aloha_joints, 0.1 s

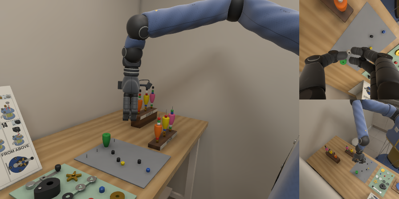R joints 119 10 -113 101 -67 24 25, 708 99 136, 0 1 -100, -91 41 1, 5, tips 0 -15 158, 15 13 160, -15 10 160. Torso joints 626. Base. Camera 44 452 393, 81 -55 -22, -54 -84 7
[2.070, 0.170, -1.964, 1.768, -1.174, 0.422, 0.436, 0.03, 0.000, -0.015, 0.158, 0.015, 0.013, 0.160, -0.015, 0.010, 0.160, 0.626, 0.000, 0.000, 0.000]

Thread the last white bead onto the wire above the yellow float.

[2.111, 0.212, -1.993, 1.795, -1.166, 0.452, 0.255, 0.02, 0.000, -0.015, 0.158, 0.015, 0.012, 0.160, -0.015, 0.011, 0.160, 0.626, 0.000, 0.000, 0.000]
